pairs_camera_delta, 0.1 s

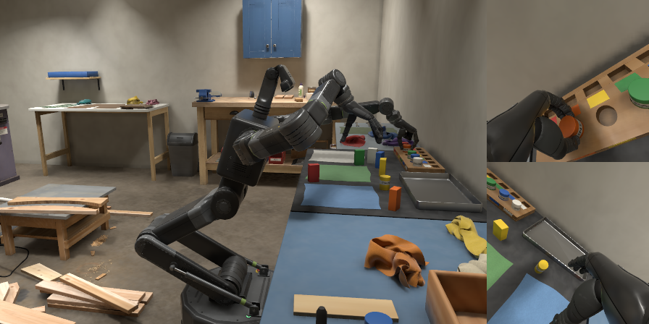R 407 -80 1426, 1 97 24, 99 3 -17, 96, tips 15 -12 123, 21 106 124, 4 106 125, -13 107 122, -28 104 102. L 782 -71 1959, 2 97 24, -100 0 8, 28, tips 16 -24 124, 24 -67 126, 6 -67 126, -10 -43 56, -22 -42 51. Base. Camera 459, -2 -97 -24

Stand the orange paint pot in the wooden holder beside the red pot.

R: position x=+0 y=+0 z=+0 | L: position x=+0 y=+4 z=+0 rotation rx=+0.0 ry=+0.0 rz=-0.1 grip=-15 thumb thumb_x=+2 thumb_y=-22 thumb_z=-6 index index_x=-2 index_y=+12 index_z=-3 middle middle_x=+0 middle_y=+11 middle_z=-4 ring ring_x=+0 ring_y=+1 ring_z=+0 little little_x=+1 little_y=+1 little_z=+1
